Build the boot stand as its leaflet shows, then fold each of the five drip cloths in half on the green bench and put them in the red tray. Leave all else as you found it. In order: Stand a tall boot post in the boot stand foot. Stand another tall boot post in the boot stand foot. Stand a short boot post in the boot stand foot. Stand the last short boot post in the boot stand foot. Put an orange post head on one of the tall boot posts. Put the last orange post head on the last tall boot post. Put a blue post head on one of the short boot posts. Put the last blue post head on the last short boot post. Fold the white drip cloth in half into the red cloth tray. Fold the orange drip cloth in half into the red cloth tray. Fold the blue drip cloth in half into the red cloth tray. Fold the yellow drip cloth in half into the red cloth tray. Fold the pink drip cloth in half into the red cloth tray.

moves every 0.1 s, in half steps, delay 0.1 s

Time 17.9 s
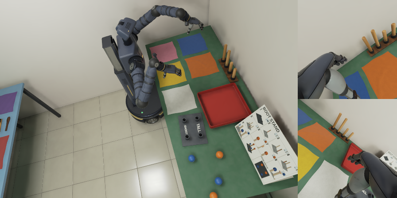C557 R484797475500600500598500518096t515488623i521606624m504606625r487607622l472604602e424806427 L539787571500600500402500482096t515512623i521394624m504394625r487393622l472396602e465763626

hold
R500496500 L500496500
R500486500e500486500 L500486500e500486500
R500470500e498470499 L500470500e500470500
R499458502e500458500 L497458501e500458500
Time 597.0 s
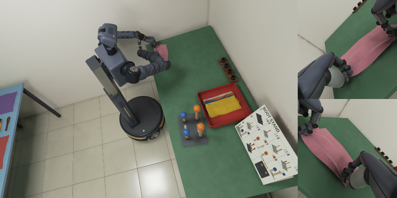C557 R447865582517599503592483536000t513536624i524545624m506550623r490543556l478542551e471811513 L439865626516599500401516505000t517455622i523446625m506448624r490457557l478459552e329807631

L494498498500500504500i500488500m500487501
L497496497500500504500t500508500r500501503l500500502
L501492496502500507500
L507486494501500509500
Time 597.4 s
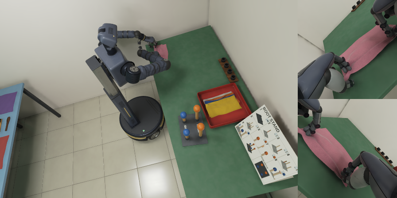C557 R447865582517599503592483536000t513536624i524545624m506550623r490543556l478542551e471811514 L438865626513599500401513504025t515473625i524434625m506432625r490459564l478461557e329806632

L512486492501500509500r500500501l500500501
L512490492501500509500
L508494495500500506500
hold
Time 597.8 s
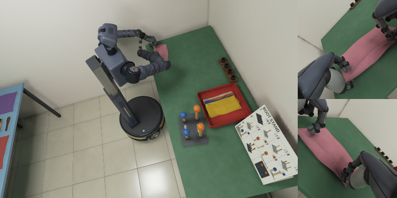C557 R447865582517599503592483536000t513536624i524545624m506550623r490543556l478542551e471811514 L439863625507600500400507505028t515475624i523432625m506431625r490460566l478460559e333807632

Ll501500501
hold
Lt500505500i500495500m500495500
L503500499501502503500t500510500i500490500m500490500
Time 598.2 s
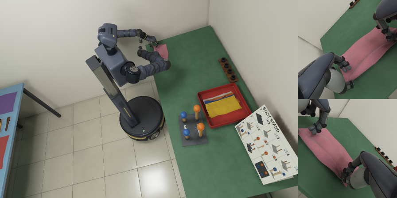C557 R447865582517599503592483536000t513536624i524545624m506550623r490543556l478542551e471811514 L440862625505600500400505505029t515475624i523431625m506431625r490460566l479461560e334807632

L507500498500504506500
L510504495
L509508493
L507510494
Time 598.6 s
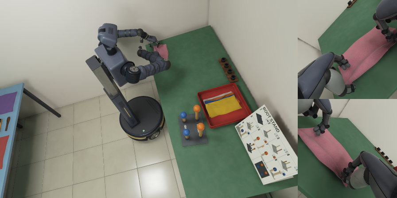C557 R447865582517599503592483536000t513536624i524545624m506550623r490543556l478542551e471811514 L441863624502600500400502506048t515484624i524422625m506421625r490460566l479461560e337808632

L503510497
L501510498
L500510500
L500510500
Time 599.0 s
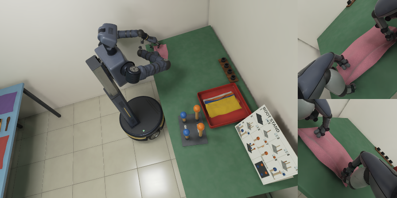C557 R447865582517599503592483536000t513536624i524545624m506550623r490543556l478542551e471811514 L442865623502600500400502506048t515485624i524422625m506421625r490460566l479461560e338810632

L500510500
L500510500
L500508500
hold
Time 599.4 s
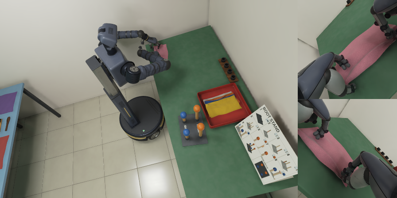C557 R447865582517599503592483536000t513536624i524545624m506550623r490543556l478542551e471811514 L442867624502600500400502506048t515485624i524422625m506421625r490460566l479461560e338811632

hold
L497504501t500491500i500508500m500508500
L496504500t500488500i500512500m500512500
L493504502t500498500i500502500m500503500
L493504502t500493499i500501500m500502499r500500499l500500499
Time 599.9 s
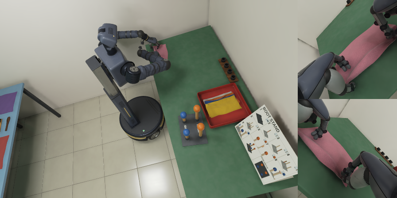C557 R447865582517599503592483536000t513536624i524545624m506550623r490543556l478542551e471811514 L441867624502600500400502506035t515480624i524430625m506429625r490460566l479461560e338810632

L494504500t501487498i499504499m500504498r500500497l500500497
L492504499t501482496i499509498m500508497
L491504501m500507498r500500497
L491502501t501490497i500507499m500506499r500500497l501500498
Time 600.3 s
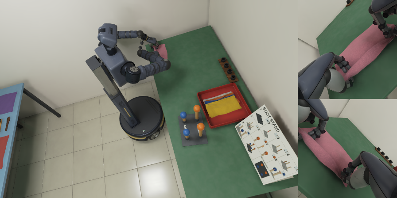C557 R447865582517599503592483536000t513536624i524545624m506550623r490543556l478542551e471811513 L440867624503600500400503506022t516468623i523431625m506433624r490460564l479460557e336810632

L494502500500500500500i500505500l501499498
L496502500t500497500i500504500m500503500r500500497l501499498
Li500504499m500502500r500500497l500500498
Lt499502502i500503500m500501501l500500498
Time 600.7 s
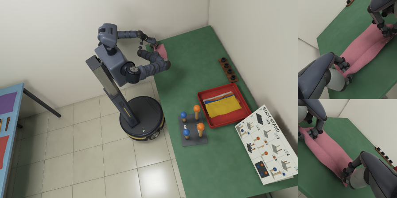C557 R447865582517599503592483536000t513536624i524545624m506550623r490543556l478542551e471811513 L439867624503600500400503506006t517459620i523438624m506439623r491460561l479460555e335809632

Lt499504502i500501500m500500501r499499497l500500498
Lt499505502i500500501m500499501l500499498
Lt499504502m500499501r499498499
Lt499504501i500499501r500499501l500500501
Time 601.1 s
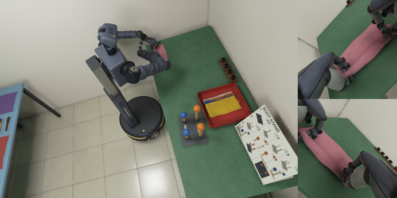C557 R447865582517599503592483536000t513536624i524545624m506550623r490543556l478542551e471811514 L439867624503600500400503506010t516464623i523439624m506439624r490459557l479459552e335809632

Lt500503501r500499503l500501502
Lm500500501r500500503l500501503
Lt500502501r500501503l501501503
L498502499t500499500i500501500m500501500r500501503
L496502500t501493498i500503499m500503499r500500501
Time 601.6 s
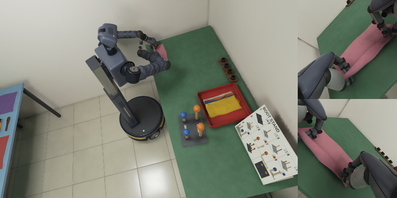C557 R447865582517599503592483536000t513536624i524545624m506550623r490543556l478542551e471811514 L439867624503600500400503506012t515466624i523439625m506439625r490459561l479460555e335809632

L494502500t501487495i499507498m500506497r500499498l500499498
L494502500t501487496m500506498
L494502500r500500497
Li500505499r500499497l500499498
